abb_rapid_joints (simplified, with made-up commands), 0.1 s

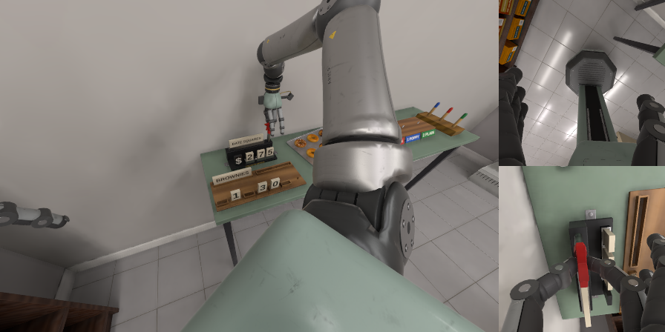R joints -37 137 -8 73 -49 52 -46, 486 -623 159, -6 4 -100, -87 48 7, 3, tips 0 -11 143, 23 79 145, 0 9 146, -23 77 145. L joints 155 29 -114 117 -74 54 -96, 391 125 350, 0 0 -100, 0 -100 0, 126, tips 0 76 145, 23 -74 147, 0 -74 147, -23 -74 147. Torso joints 691. Base. Head -48 46. Camera 105 -59 579, 46 -52 -72, -74 -67 0
T_ROB_R: MoveAbsJ [-36.5,137.2,-7.7,73.4,-48.8,52.0,-45.9], v10, fine, tool0;
T_ROB_R: g_MoveTo 2.6;
T_ROB_R: Set_thumb [0.0,-10.8,143.1];
T_ROB_R: Set_index [23.0,79.0,144.7];
T_ROB_R: Set_middle [0.0,9.5,145.5];
T_ROB_R: Set_ring [-23.0,77.4,144.9];
T_ROB_L: MoveAbsJ [154.7,28.6,-113.7,117.0,-74.2,54.0,-96.1], v10, fine, tool0;
T_ROB_L: g_MoveTo 126.1;
T_ROB_L: Set_thumb [0.0,75.7,144.9];
T_ROB_L: Set_index [23.0,-74.0,146.6];
T_ROB_L: Set_middle [0.0,-74.0,146.6];
T_ROB_L: Set_ring [-23.0,-74.0,146.6];
Set_torso [690.9];
Set_base [0.0,0.0,0.0];
Set_head [-47.9,46.1];

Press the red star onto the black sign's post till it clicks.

T_ROB_R: MoveAbsJ [-37.9,136.7,-7.2,73.1,-48.1,51.6,-45.6], v60, fine, tool0;
T_ROB_R: g_MoveTo 0.0;
T_ROB_R: Set_thumb [0.0,13.9,128.7];
T_ROB_R: Set_index [23.0,78.7,144.9];
T_ROB_R: Set_middle [0.0,-28.8,119.8];
T_ROB_R: Set_ring [-23.0,77.5,144.8];
T_ROB_L: MoveAbsJ [154.6,28.2,-113.9,116.4,-74.3,54.1,-96.4], v30, fine, tool0;
Set_torso [689.9];
Set_base [0.1,0.0,0.0];
Set_head [-47.8,46.0];
